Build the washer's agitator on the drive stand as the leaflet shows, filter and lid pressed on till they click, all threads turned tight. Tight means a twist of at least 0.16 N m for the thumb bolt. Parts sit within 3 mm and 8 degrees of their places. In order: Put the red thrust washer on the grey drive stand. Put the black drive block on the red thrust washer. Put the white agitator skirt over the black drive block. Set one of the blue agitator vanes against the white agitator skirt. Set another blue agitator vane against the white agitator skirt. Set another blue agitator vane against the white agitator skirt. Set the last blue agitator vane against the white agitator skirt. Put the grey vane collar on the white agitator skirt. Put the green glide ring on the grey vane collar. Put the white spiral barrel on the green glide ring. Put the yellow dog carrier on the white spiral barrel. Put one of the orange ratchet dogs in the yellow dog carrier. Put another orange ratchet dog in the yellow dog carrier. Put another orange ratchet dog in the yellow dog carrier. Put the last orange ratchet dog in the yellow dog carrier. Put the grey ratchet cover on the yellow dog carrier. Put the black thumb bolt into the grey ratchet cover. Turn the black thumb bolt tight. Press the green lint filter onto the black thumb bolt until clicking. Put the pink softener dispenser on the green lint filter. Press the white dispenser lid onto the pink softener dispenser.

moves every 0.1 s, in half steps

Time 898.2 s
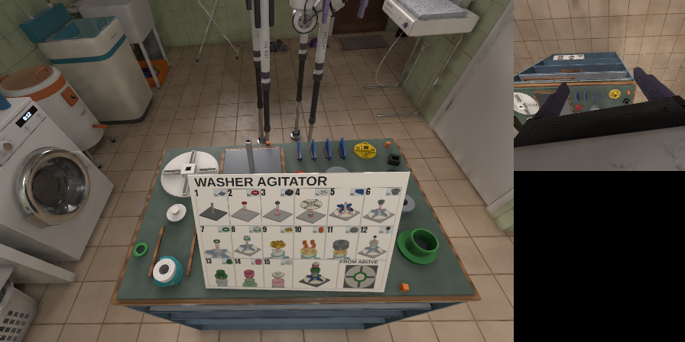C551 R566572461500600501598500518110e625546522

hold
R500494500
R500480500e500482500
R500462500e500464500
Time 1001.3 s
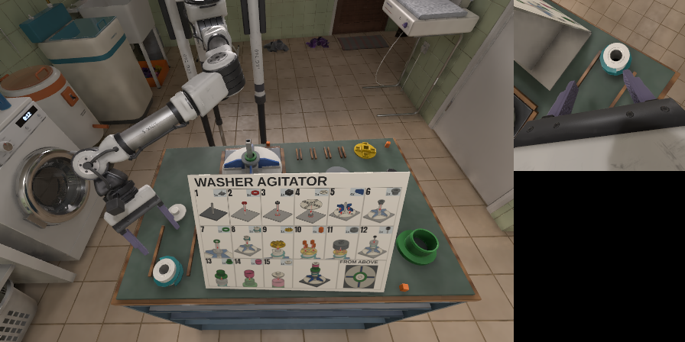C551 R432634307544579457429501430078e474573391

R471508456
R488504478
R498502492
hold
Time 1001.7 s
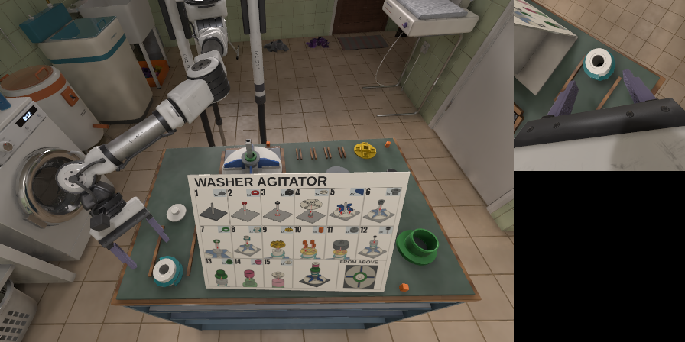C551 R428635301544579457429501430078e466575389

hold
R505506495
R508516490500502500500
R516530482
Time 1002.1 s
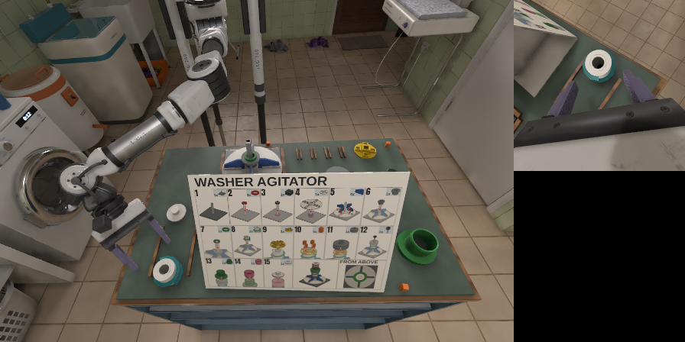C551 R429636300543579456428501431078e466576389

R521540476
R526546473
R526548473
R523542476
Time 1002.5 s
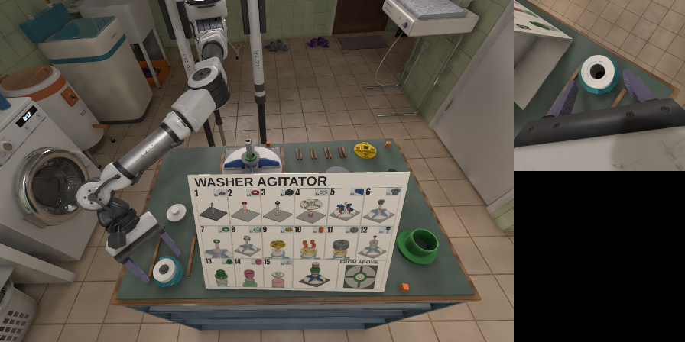C551 R434645295543579456428501431078e465581389

R518534481
R511522487
R508512492
hold
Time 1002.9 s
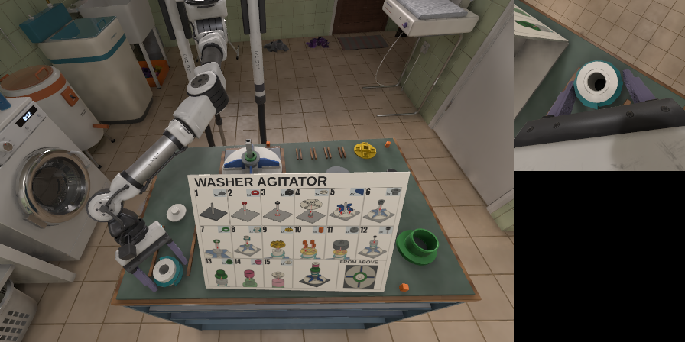C551 R436651292543579456428501431078e463585389

hold
R500500500
R500500500500500500460
R500500500500500500460
R500500500500500500460
hold
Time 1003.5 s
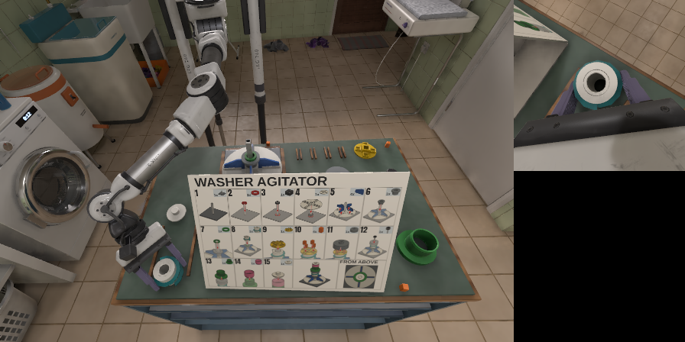C551 R436651292543579456428501431069e463585389

R500500500500500500460
R500500500500500500490
R500500500500500500490
R500500500500500500490
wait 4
R500492500
R500482502
R500466502
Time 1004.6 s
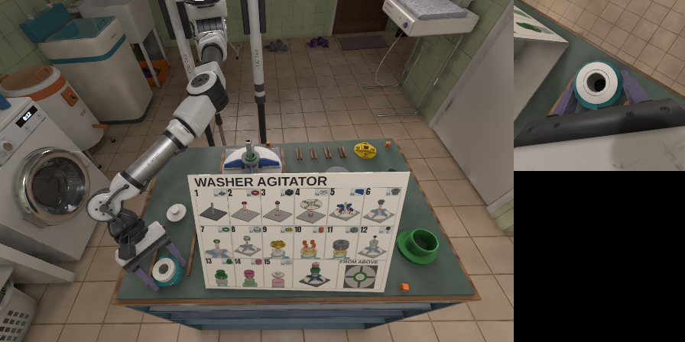C551 R436649292543579456428501431068e464584389

R500454508500506500500
R497440521500518500500
R495432540500530500500
R496426559500544500500
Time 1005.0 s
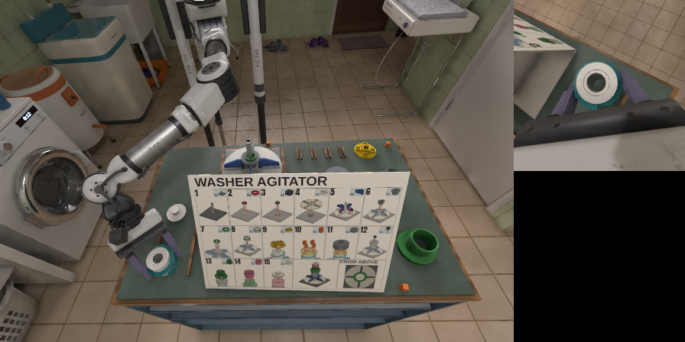C551 R436638296538579451420501440068e474576390

R497426573500554500500
R503430582502560500500
R508436583502562500500
R512440582502562500500
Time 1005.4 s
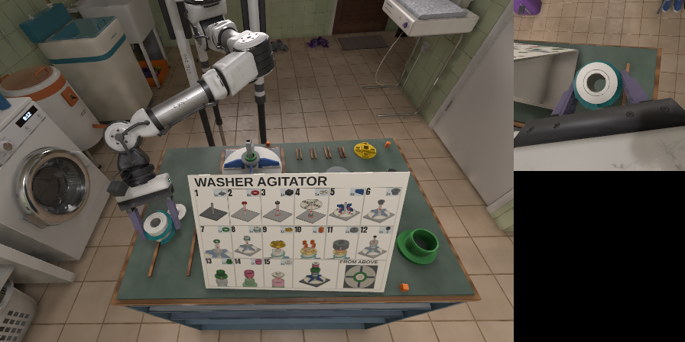C551 R436624312516579440403501476068e499565400

R516444581500562502500
R521448579500564502500
R525452578500564500500
R529458577502564500500
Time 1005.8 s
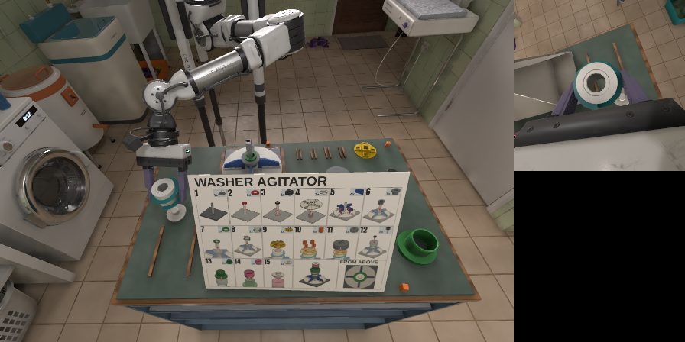C551 R440613328489579439402501519068e520560417

R533464576502562500500
R539468575500562502500
R543472574500564502500
R546476571500564502500
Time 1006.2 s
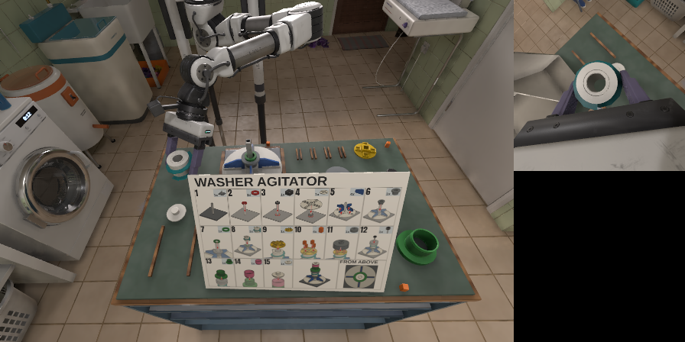C551 R448606344464579450419500559068e534563436

R550480568500564500500
R553486565500564500500
R559492564502564500500
R564498560502562501500
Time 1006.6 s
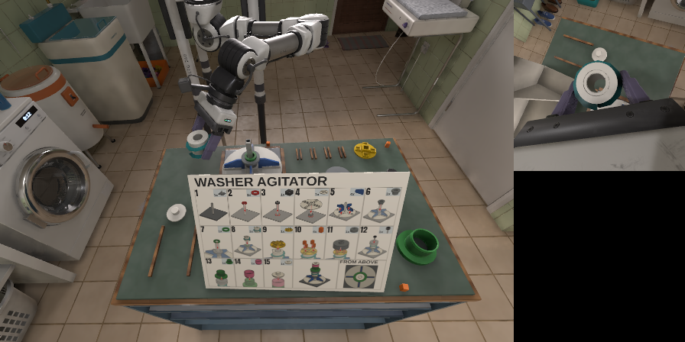C551 R458603358447579470452501588068e541574447

R568504558502564501500
R571512555500564500500
R574516550500564500500
R576522543502560500500
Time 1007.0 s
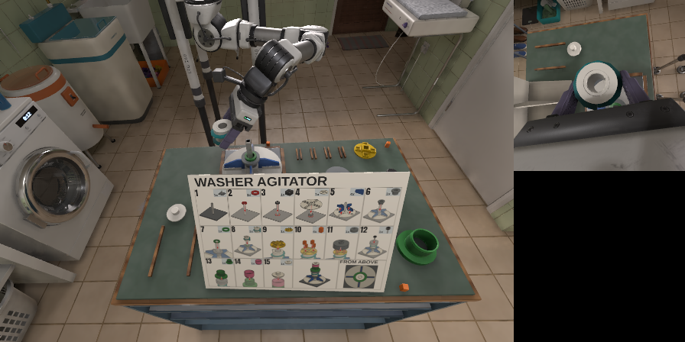C551 R471605368439579492488501599068e542583451

R573526536502556500500
R558524525502544500500
R541518517500530500500
R522510507500516500500
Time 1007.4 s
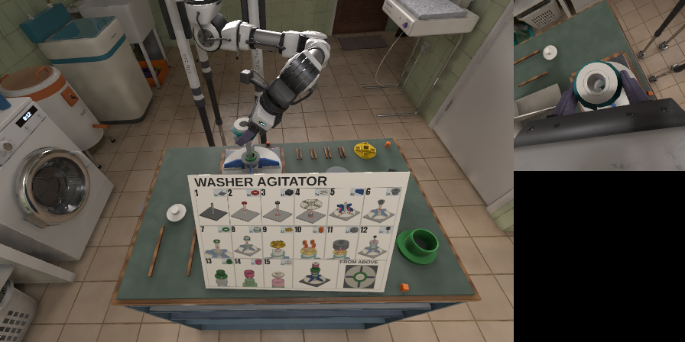C551 R484609374440579515525500597068e542587450

hold
hold
hold
R498504500
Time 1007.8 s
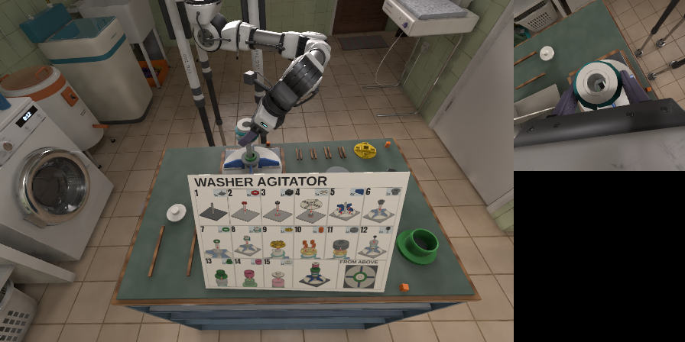C551 R485610375441579517527500596068e542587450

R498508500
R500514500500500498500
R500522500
R500532500
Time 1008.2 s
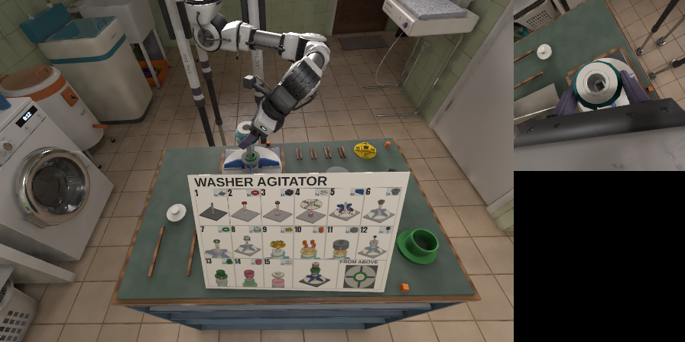C551 R485613375442579517527500596068e542588450

R500542500
R500554502
R500558502
R500552502502500500500
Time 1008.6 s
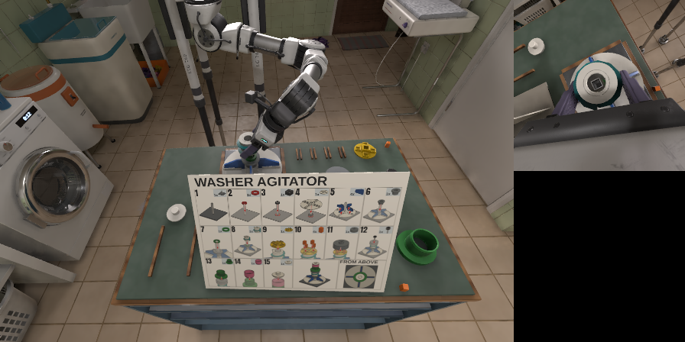C551 R485623375441579516527500596068e541594451

R500542502
R500528502
R500514502
hold
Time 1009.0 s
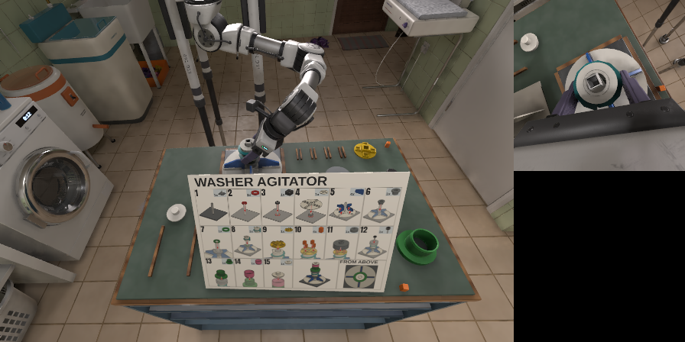C551 R485629375441579517527500596068e541597452

R500502502
hold
hold
R500502502500500500513
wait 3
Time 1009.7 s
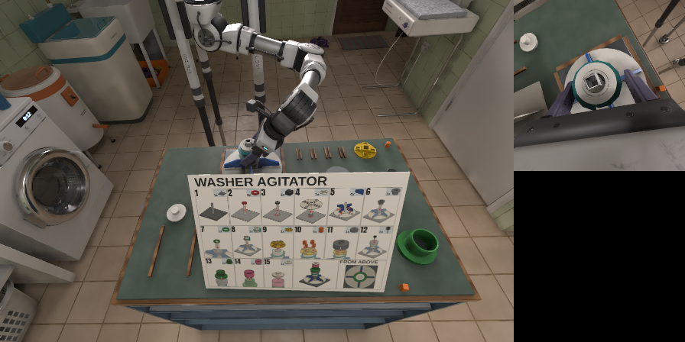C551 R485629375441579517527500596081e541597452

hold
R500498498
R501498498
R508490498
R514480497
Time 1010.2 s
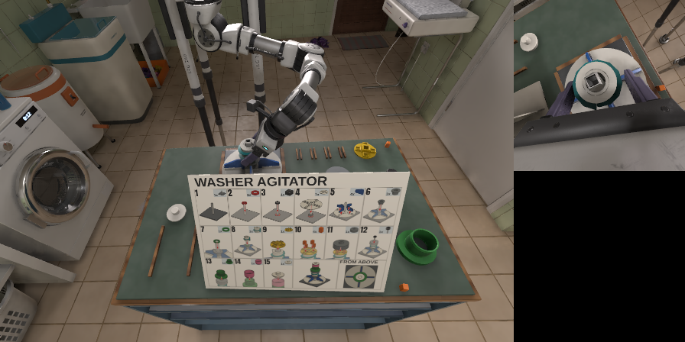C551 R485629375441579517527500596081e541597452

R525466492
R534454490
R545446489500500498500
R554448493499500494500e506452501
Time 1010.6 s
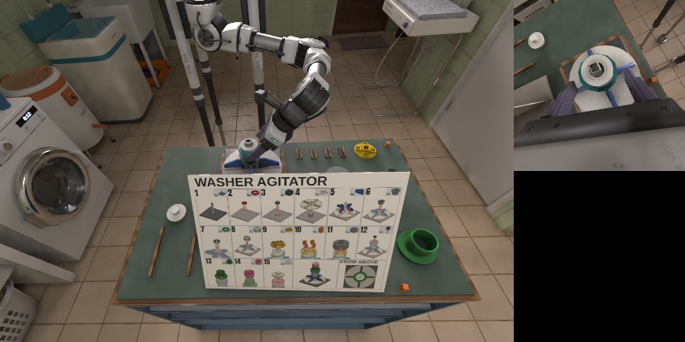C551 R492620373441579516527500596081e541591451

R570462501497500488500e511428512
R589478509495500481460e512432526
R605494516494500477500e511436538
R614506520492500475500e510442543
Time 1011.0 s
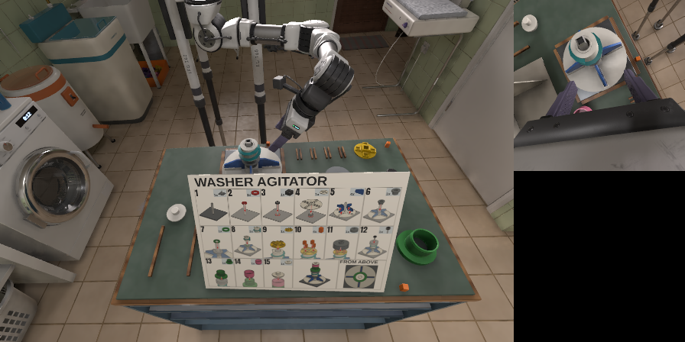C551 R509615374451586514527500596081e544578455

R617516523494498477500e509458543
R615520523495498479500
R615524523496500483500
R615526523496500484500
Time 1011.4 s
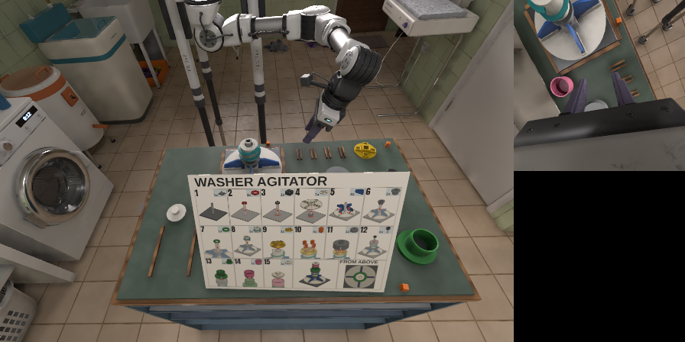C551 R530618378463592510526500597042e545573462

R613528524497500486500
R613530524497500488500
R611534524498500490500
R609536523498500492500
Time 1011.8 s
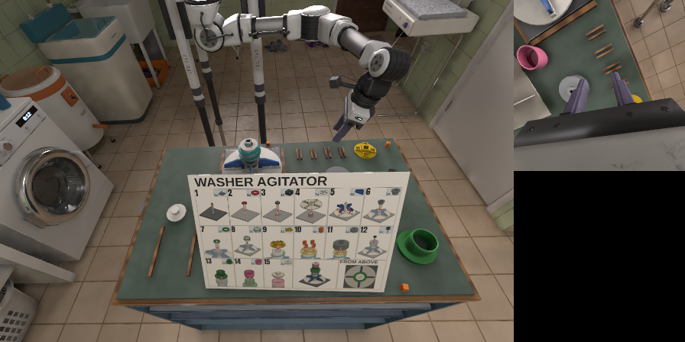C551 R556624384471595508526500596041e546574465

R607538523498500492500
R606540521499500494500
R602542520499500494500
R591542519
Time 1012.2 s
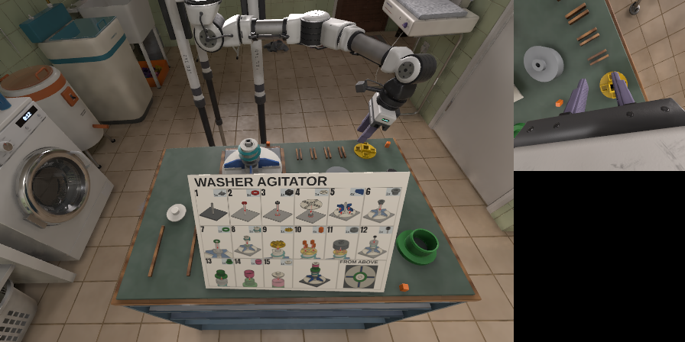C551 R578632389474596507526500596041e545577461

R569536514
R545524508
R521512503
hold
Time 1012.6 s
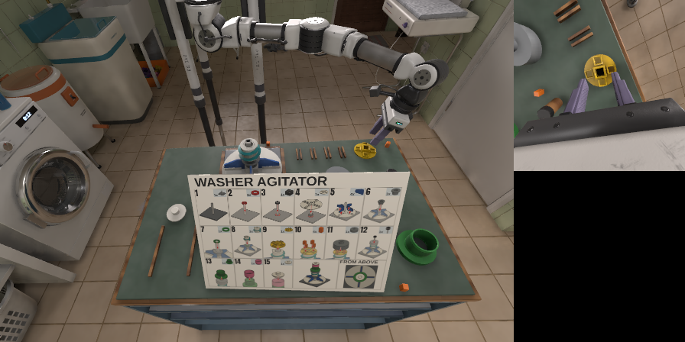C551 R588637391475596507526500596041e544579455

hold
R500500500
R500502500
R500508500
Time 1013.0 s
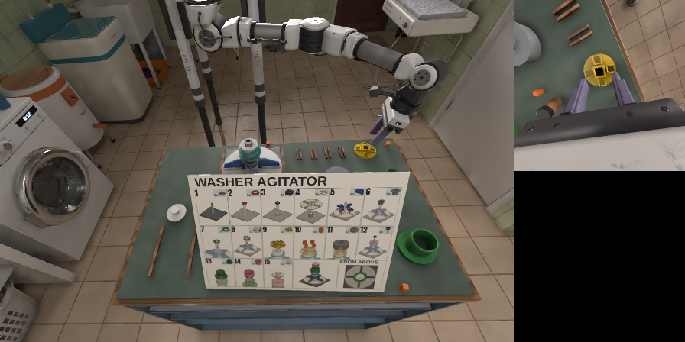C551 R588638391475597507526500596041e544579455

R496518499
R492530500
R490540500
R490540502
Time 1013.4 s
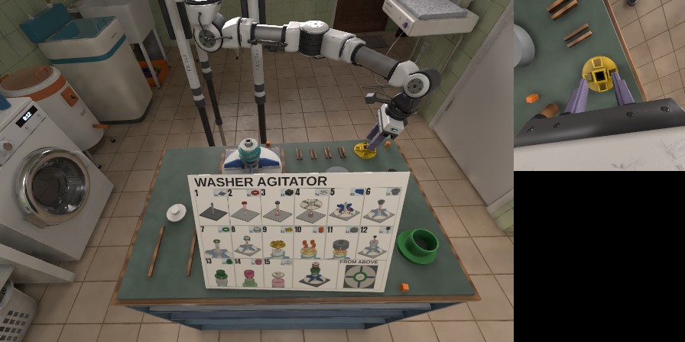C551 R587643391475597507526500596041e544582456

R492536502
R494524501
R498514500500500498500
hold
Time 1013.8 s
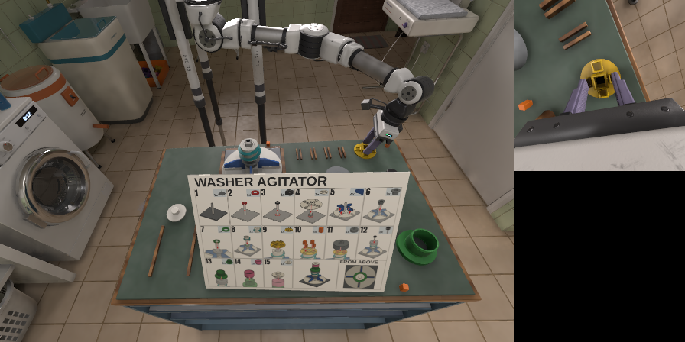C551 R586649391476597507526500596041e544585458

hold
hold
R498500500500500500460
hold
R500500500
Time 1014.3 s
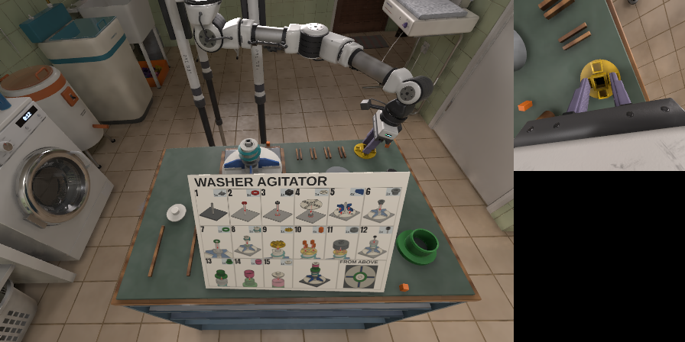C551 R586649391476597507526500596034e544585459

hold
hold
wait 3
R500492500
R496482499
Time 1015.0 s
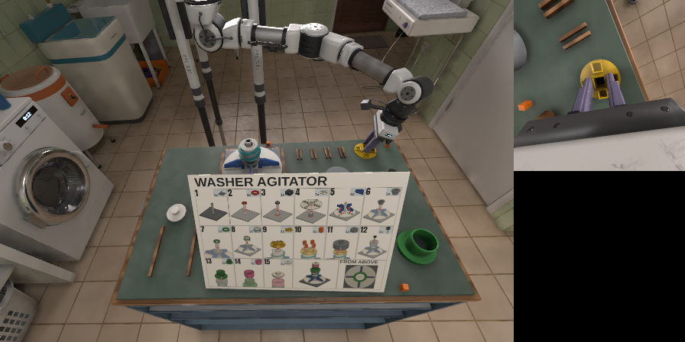C551 R586648391476597507526500596024e544585458

R482470494
R464462486
R439456476
R419454470
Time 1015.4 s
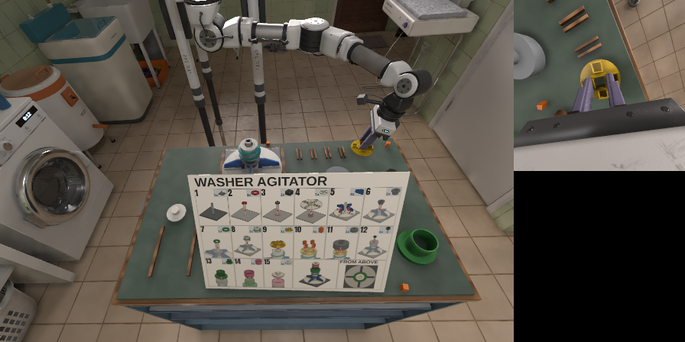C551 R579641389476597507526500596024e545581462

R406454469500498502500
R402452470
R403450472
R403448472
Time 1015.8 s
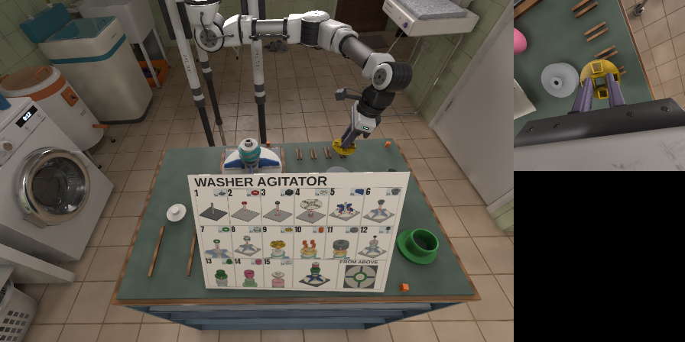C551 R560632383476597507525499597024e546577465

R401446475500498502500
R402444477500496502500
R403442481500496502500
R403442483500496502500
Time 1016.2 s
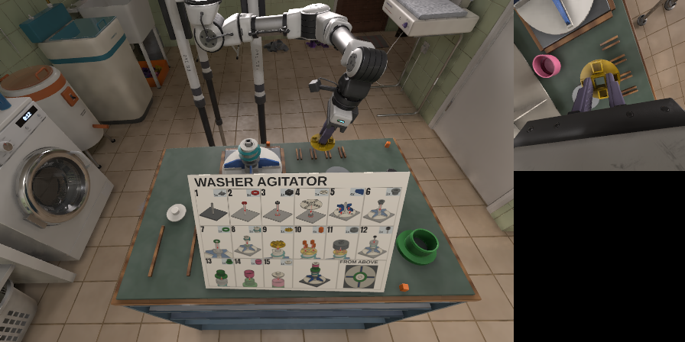C551 R540620378476597506523499597024e545572464

R402446485500494500500
R400448485500494500500
R398452488500492500500
R397456490500490502500
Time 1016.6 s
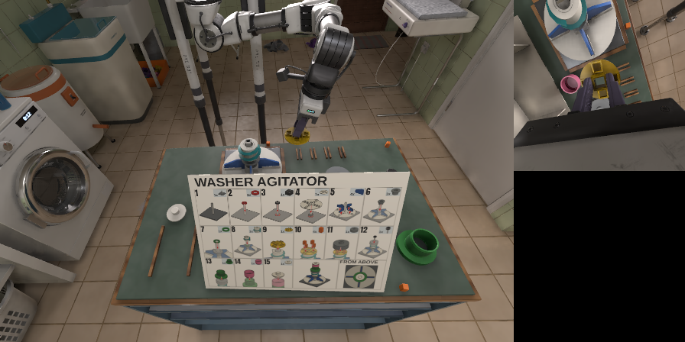C551 R519610375476597505519499598024e544566461

R394468495500488502500e492472483
R392480496500486500500e491474482
R394498497500484500500e491480480
R404512497500482502500
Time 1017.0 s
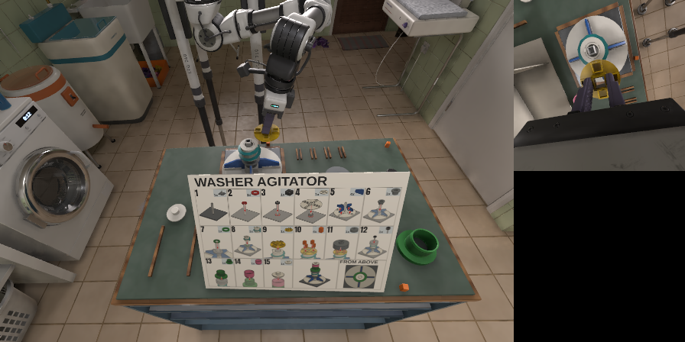C551 R498605374476597503509499600024e542561457

R427518497500486502500
R452514499498490500500
R477508499
hold
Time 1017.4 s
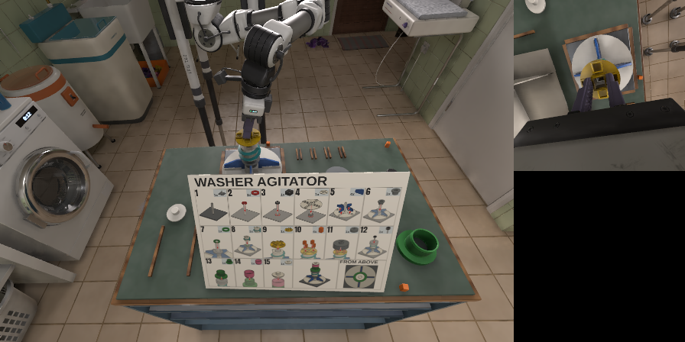C551 R487608374476597501501500600024e541560454

hold
hold
hold
R500504500
R500508500500500502500
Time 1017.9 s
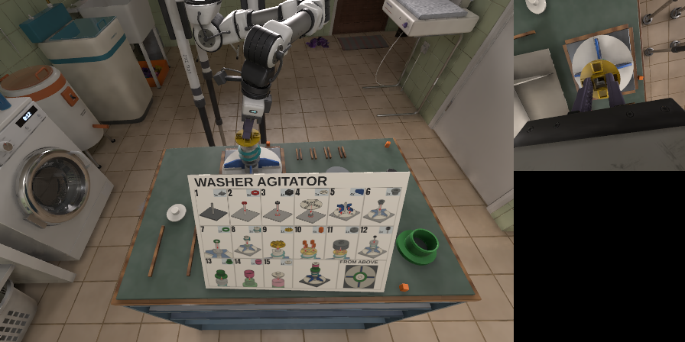C551 R487608374476597501501500600024e541560454

R500516500
R500522502
R500526502
R500524500
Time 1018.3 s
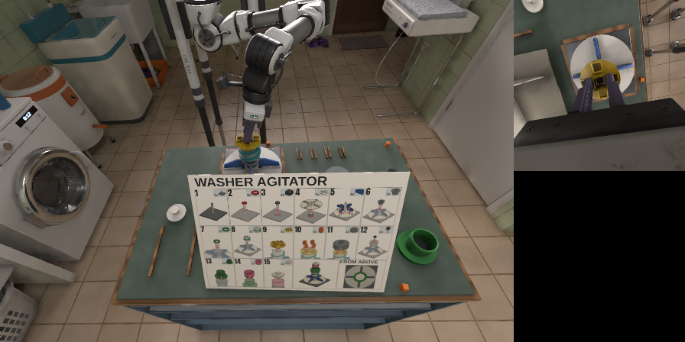C551 R487612374475597501501500600024e542563454

R500518500
R500512500
hold
hold
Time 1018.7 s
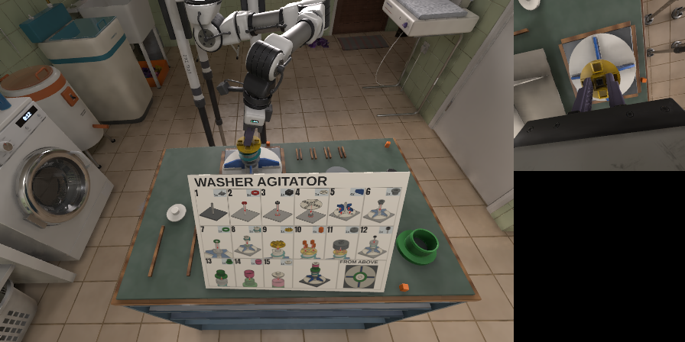C551 R487615374475597501502500600024e542564454

hold
R500500500500500500512
hold
hold
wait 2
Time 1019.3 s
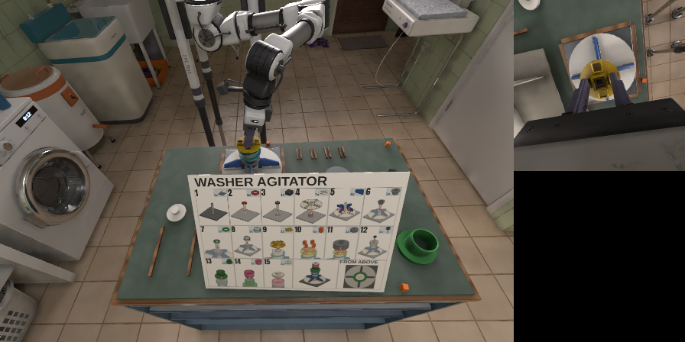C551 R487615374475597501502500600036e542564454

hold
R500496500
R504486499
R514472497
R525462494
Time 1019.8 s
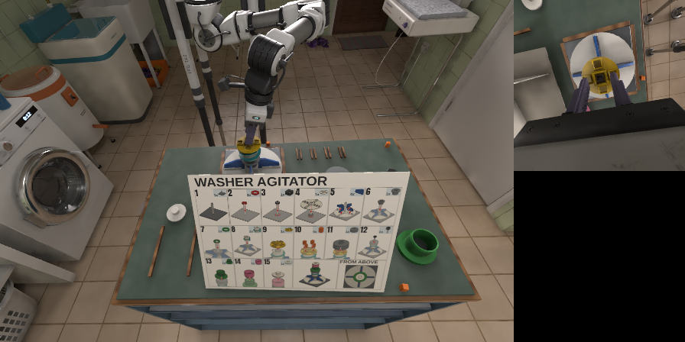C551 R488611374475597501502500600036e542563455

R546466487501504498492
R571480479501506496500
R590496474501508494500
R603506475499510494500
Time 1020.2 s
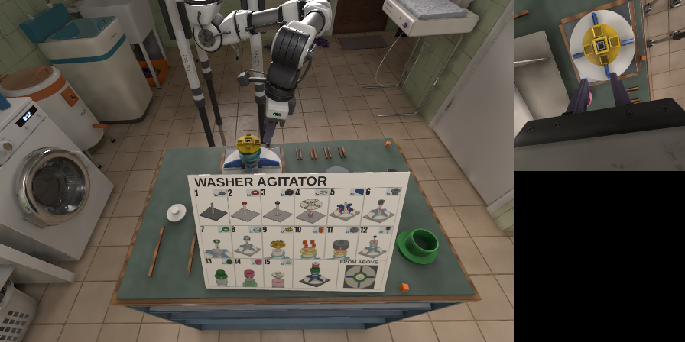C551 R501608370477597502505499600036e542562454

R608514478498510492500
R611518483500510492500
R611520491500510492500
R613520497498510492500
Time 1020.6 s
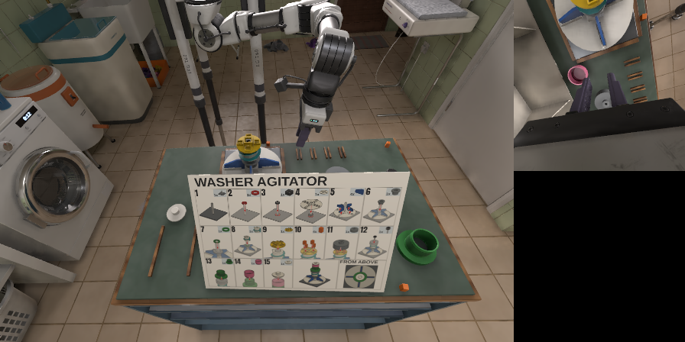C551 R526611367482598503513499599028e542564454

R612524502498510492500
R611526506498510492500
R610528512498510492500
R609528517498508492500
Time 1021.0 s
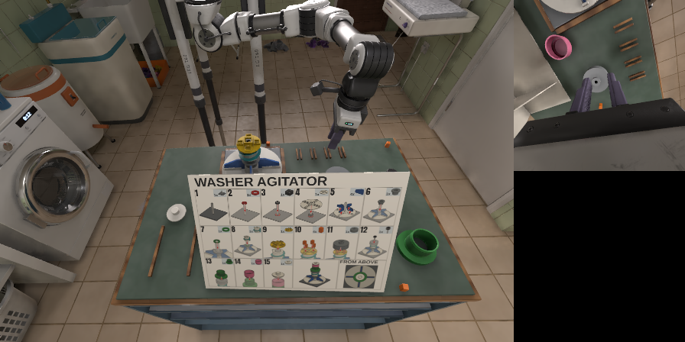C551 R548617368486599503520499598028e543567455

R606528521498508492500
R605530526498510492500
R604532530500510492500
R603534533498510492500
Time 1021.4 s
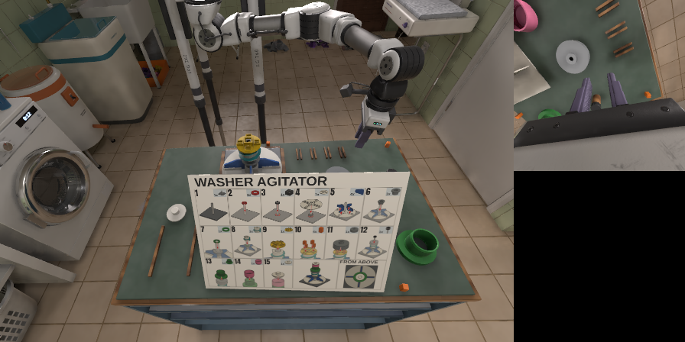C551 R570623374491600504527499596028e543569456

R600534537498510492500
R599536542498510492500
R594536547498508492500
R591538552498508492500
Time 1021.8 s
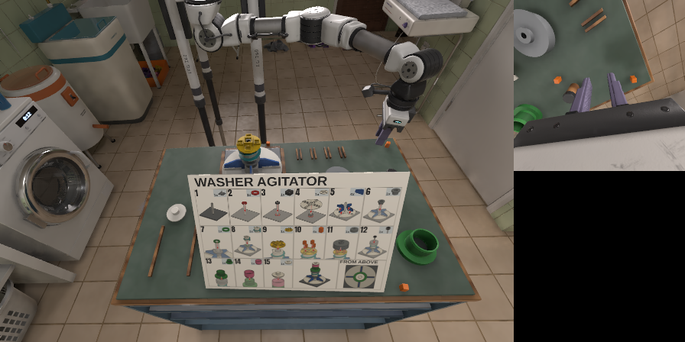C551 R587629381495600503533499595028e544573457

R588538555499508494500
R580538559499510494500
R566532550497508495500
R547522540499506494500
